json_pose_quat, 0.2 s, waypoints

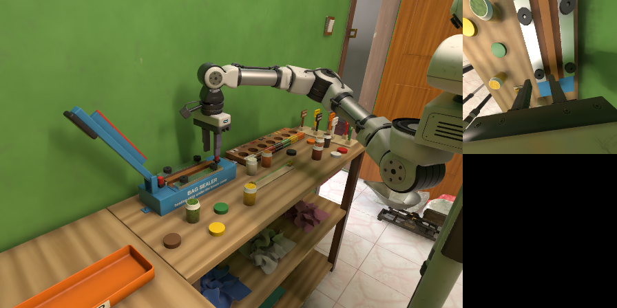R 731 189 135, 0 -2 -100, 100 2 0, 34. Base. Camera 149 743 495, 61 -67 -42, -73 -68 4
{"arm": {"position": [0.731, 0.189, 0.135], "rotation": [0.009, 0.701, 0.713, -0.006], "gripper": 0.034}, "base": [0.000, 0.000, 0.000]}

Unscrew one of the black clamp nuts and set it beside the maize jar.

{"arm": {"position": [0.731, 0.189, 0.125], "rotation": [0.011, 0.702, 0.712, -0.005]}}
